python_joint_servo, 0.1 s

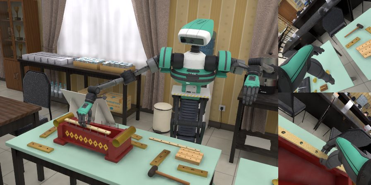R joints 35 57 -16 53 61 -53 -4, 530 -625 178, -1 4 -100, 94 -34 -2, 19, tips 14 29 124, 23 63 126, 6 63 125, -10 43 56, -22 42 50. L joints 43 82 -22 123 80 -75 24, 437 300 414, -1 0 -100, -97 24 1, 96, tips 15 12 123, 21 -106 124, 4 -106 125, -13 -107 122, -28 -104 102. Torso joints 324. Base. Camera 1902 -36 867, -94 -18 -30, -20 98 4
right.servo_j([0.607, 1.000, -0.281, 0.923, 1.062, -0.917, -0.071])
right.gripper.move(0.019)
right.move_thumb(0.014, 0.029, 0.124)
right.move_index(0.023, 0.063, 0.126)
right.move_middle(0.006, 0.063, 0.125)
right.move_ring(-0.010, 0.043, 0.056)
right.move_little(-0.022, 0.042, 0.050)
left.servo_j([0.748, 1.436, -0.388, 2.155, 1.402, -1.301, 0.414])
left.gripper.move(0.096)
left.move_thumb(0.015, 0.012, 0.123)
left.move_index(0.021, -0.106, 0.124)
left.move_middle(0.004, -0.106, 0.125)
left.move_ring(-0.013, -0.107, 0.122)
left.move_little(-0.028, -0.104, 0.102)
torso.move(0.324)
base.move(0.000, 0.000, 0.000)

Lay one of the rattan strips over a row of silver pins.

right.servo_j([0.608, 0.994, -0.282, 0.914, 1.061, -0.910, -0.077])
right.gripper.move(0.004)
right.move_thumb(0.016, 0.046, 0.119)
right.move_index(0.022, 0.054, 0.123)
right.move_middle(0.006, 0.055, 0.122)
right.move_ring(-0.010, 0.042, 0.056)
right.move_little(-0.021, 0.042, 0.051)
